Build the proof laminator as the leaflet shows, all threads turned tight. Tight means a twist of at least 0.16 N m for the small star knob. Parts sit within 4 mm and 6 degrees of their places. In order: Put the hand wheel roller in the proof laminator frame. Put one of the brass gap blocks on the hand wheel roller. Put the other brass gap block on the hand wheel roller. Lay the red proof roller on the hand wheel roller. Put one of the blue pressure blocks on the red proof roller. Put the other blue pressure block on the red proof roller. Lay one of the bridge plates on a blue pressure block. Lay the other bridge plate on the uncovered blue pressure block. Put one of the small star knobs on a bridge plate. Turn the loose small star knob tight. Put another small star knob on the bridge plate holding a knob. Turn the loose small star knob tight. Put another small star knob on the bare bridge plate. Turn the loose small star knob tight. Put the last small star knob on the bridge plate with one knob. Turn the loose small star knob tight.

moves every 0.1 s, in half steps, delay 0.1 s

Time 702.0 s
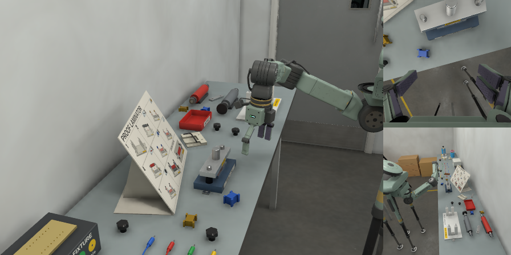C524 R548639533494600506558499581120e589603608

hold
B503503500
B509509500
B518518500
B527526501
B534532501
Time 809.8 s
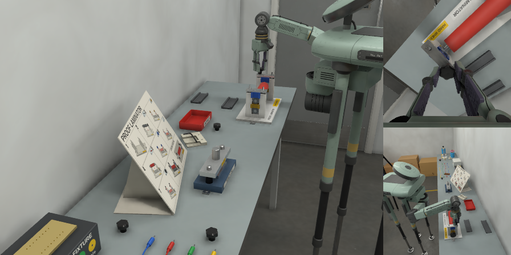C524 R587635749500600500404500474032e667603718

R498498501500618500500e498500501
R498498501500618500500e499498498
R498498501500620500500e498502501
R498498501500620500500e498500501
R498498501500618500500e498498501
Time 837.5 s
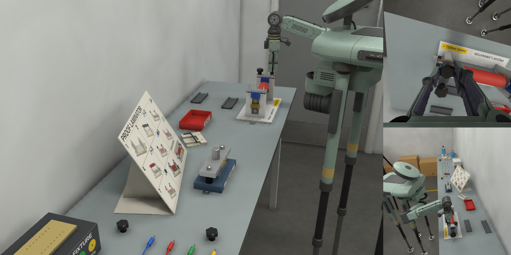C524 R602634744500600500468500405032e680605711

R499504498500618500500e503504501
R499504498498614501500e503506501
R499504498500614500500e502500499
R499504498500618500500e503504501
R499504498498616501500e501506502
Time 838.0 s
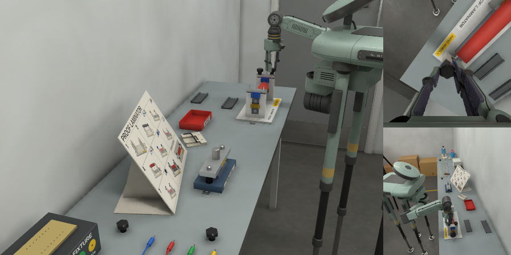C524 R602634743500600500401500485032e680605711

R499504498500614500500e502502499
R499504498500616500500e502502499
R499504498498616501500e501504502
R497504499498618501500e500500500
R497504499500616500500e502500499
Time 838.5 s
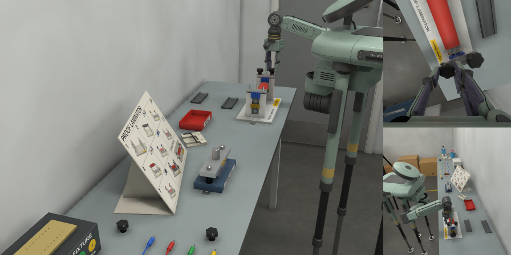C524 R602634743500600500440500580032e680604711

R498504501500618500500e501504502
R498504501500606500500e502500499
R498504501501566502500
R498504501500526500500
R498504501500504500500
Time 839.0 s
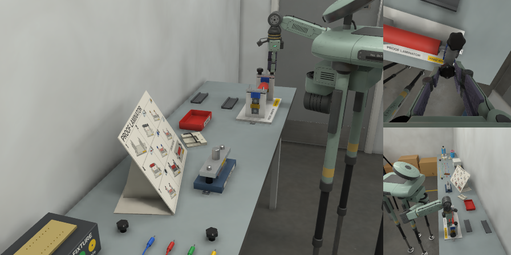C524 R602634743500600500510500600032e680604711

hold
R500500500500500500500
hold
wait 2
R498502501500450500510e501504502
R498504501500400500509e499514509
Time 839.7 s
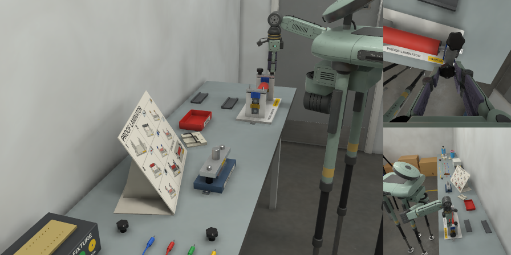C524 R602634743500600500496500600032e680604711

R498504501500380500500e500520511
R500504500500382500500e499518509
R502500499500382500500e501506502
R500500500500380500500e500500500
R500500500500382500500e500500500
